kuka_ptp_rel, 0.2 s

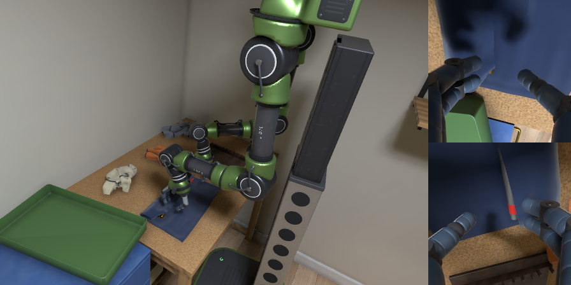R joints -32 -8 93 18 -106 42, 340 -46 85, 22 -3 -97, 96 -14 22, 52, tips 0 -35 146, 12 32 146, -12 35 147. L joints -10 -13 98 1 -112 3, 347 171 83, 22 -3 -97, -97 13 -22, 40, tips 0 29 146, 12 -28 147, -12 -29 147. Torso joints 816. Base. Camera -36 956 939, 25 -81 -52, -92 -37 13

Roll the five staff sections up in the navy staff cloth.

R: PTP_REL {A1 -1.51, A2 -1.68, A3 1.51, A4 0.51, A5 0.62, A6 1.44}
R: GRIP(36.5)
R: SET_thumb({thumb_x 0.0, thumb_y 2.9, thumb_z 0.0})
R: SET_middle({middle_x 0.0, middle_y -3.3, middle_z 0.0})
L: PTP_REL {A1 -0.07, A2 -1.85, A3 1.44, A4 0.03, A5 0.40, A6 0.06}
L: GRIP(36.5)
L: SET_thumb({thumb_x 0.0, thumb_y -1.4, thumb_z 0.0})
L: SET_index({index_x 0.0, index_y 1.1, index_z -0.1})
L: SET_middle({middle_x 0.0, middle_y 0.4, middle_z 0.0})
